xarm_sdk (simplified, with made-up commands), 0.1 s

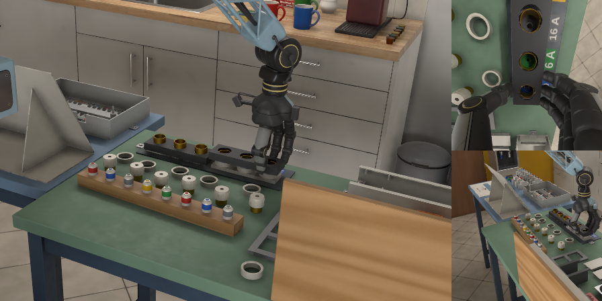R 881 -183 57, 1 1 -100, 100 10 1, 52, tips 0 -38 176, 30 37 178, 0 38 178, -30 38 178. Camera -410 -792 742, 79 45 -43, 51 -86 5
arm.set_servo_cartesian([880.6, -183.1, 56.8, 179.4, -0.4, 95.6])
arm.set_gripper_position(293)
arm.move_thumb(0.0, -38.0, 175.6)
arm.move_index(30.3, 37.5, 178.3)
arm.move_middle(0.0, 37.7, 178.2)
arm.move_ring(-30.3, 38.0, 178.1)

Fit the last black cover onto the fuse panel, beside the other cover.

arm.set_servo_cartesian([880.6, -183.1, 50.5, 179.4, -0.4, 95.6])
arm.set_gripper_position(209)
arm.move_thumb(0.0, -28.6, 173.3)
arm.move_index(30.3, 31.5, 177.3)
arm.move_middle(0.0, 31.8, 177.2)
arm.move_ring(-30.3, 32.0, 177.1)
